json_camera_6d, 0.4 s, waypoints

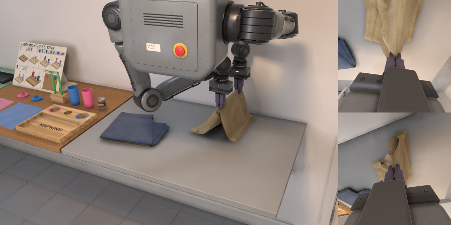R 344 -111 1708, 5 88 47, 82 23 -52, 8. L 233 -31 1567, 5 89 46, 82 23 -52, 8. Base. Camera 887, -4 -88 -46
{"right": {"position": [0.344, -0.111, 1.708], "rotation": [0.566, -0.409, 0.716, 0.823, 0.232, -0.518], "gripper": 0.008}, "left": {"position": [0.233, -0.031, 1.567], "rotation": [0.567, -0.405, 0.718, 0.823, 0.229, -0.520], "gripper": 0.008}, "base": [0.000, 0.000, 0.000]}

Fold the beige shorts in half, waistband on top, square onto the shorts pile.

{"right": {"position": [0.343, -0.115, 1.705], "rotation": [0.567, -0.407, 0.716, 0.823, 0.231, -0.519], "gripper": 0.005}, "left": {"position": [0.233, -0.036, 1.563], "rotation": [0.567, -0.406, 0.717, 0.823, 0.230, -0.520], "gripper": 0.006}, "base": [0.000, 0.000, 0.000]}
